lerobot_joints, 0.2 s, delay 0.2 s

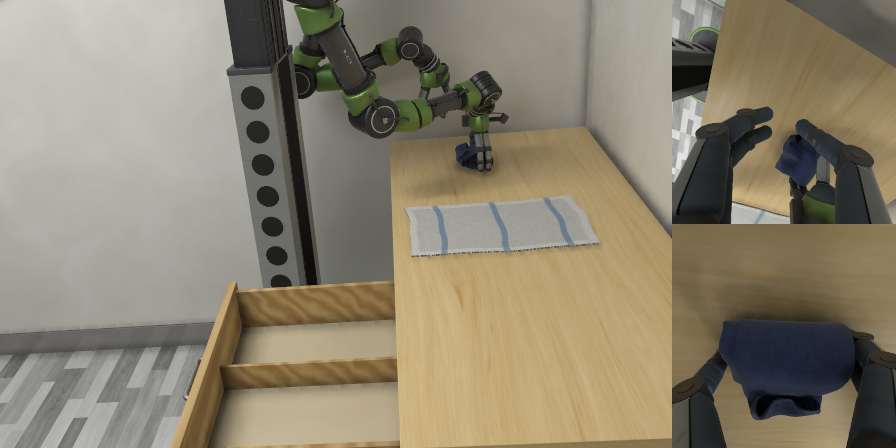R joints -37 16 79 37 -80 111, 447 140 798, 0 -1 -100, 25 -97 0, 115, tips 0 -67 145, 12 65 147, -12 65 147. L joints -6 -29 141 -21 -78 -150, 325 237 903, -1 1 -100, 89 45 0, 25, tips 0 22 145, 12 -20 146, -12 -20 146. Torso joints 637. Base. Camera 455 -1902 1597, -19 88 -43, 98 17 -10
{"right_j1.pos": -37.3, "right_j2.pos": 15.9, "right_j3.pos": 79.2, "right_j4.pos": 36.8, "right_j5.pos": -79.7, "right_j6.pos": 111.3, "right_grip.pos": 91, "right_thumb_x.pos": 0.0, "right_thumb_y.pos": -66.6, "right_thumb_z.pos": 145.4, "right_index_x.pos": 11.5, "right_index_y.pos": 65.3, "right_index_z.pos": 146.6, "right_middle_x.pos": -11.5, "right_middle_y.pos": 65.3, "right_middle_z.pos": 146.6, "left_j1.pos": -5.7, "left_j2.pos": -29.0, "left_j3.pos": 141.2, "left_j4.pos": -20.8, "left_j5.pos": -77.9, "left_j6.pos": -149.9, "left_grip.pos": 20, "left_thumb_x.pos": 0.0, "left_thumb_y.pos": 21.6, "left_thumb_z.pos": 145.1, "left_index_x.pos": 11.5, "left_index_y.pos": -20.2, "left_index_z.pos": 146.4, "left_middle_x.pos": -11.5, "left_middle_y.pos": -20.2, "left_middle_z.pos": 146.2, "t1.pos": 637.5, "forward.pos": 0.0, "left.pos": 0.0, "turn_left.pos": 0.0}

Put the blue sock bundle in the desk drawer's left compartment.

{"right_j1.pos": -37.3, "right_j2.pos": 15.8, "right_j3.pos": 79.3, "right_j4.pos": 36.8, "right_j5.pos": -79.8, "right_j6.pos": 111.3, "right_grip.pos": 72, "right_thumb_x.pos": 0.0, "right_thumb_y.pos": -54.7, "right_thumb_z.pos": 145.3, "right_index_x.pos": 11.5, "right_index_y.pos": 53.3, "right_index_z.pos": 146.6, "right_middle_x.pos": -11.5, "right_middle_y.pos": 53.4, "right_middle_z.pos": 146.6, "left_j1.pos": -5.7, "left_j2.pos": -29.0, "left_j3.pos": 141.2, "left_j4.pos": -20.8, "left_j5.pos": -77.9, "left_j6.pos": -149.9, "left_grip.pos": 20, "left_thumb_x.pos": 0.0, "left_thumb_y.pos": 22.0, "left_thumb_z.pos": 145.0, "left_index_x.pos": 11.5, "left_index_y.pos": -20.6, "left_index_z.pos": 146.6, "left_middle_x.pos": -11.5, "left_middle_y.pos": -20.5, "left_middle_z.pos": 146.3, "t1.pos": 637.5, "forward.pos": 0.1, "left.pos": 0.0, "turn_left.pos": 0.0}
